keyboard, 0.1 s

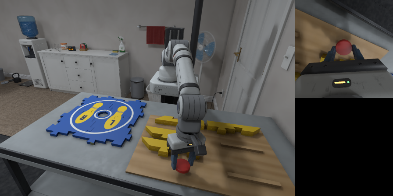R 123 448 391, -1 100 0, -97 -1 -24, 53. Base. Camera 502, 0 45 89, 100 0 0

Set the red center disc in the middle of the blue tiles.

> a11 r4 w11 x9
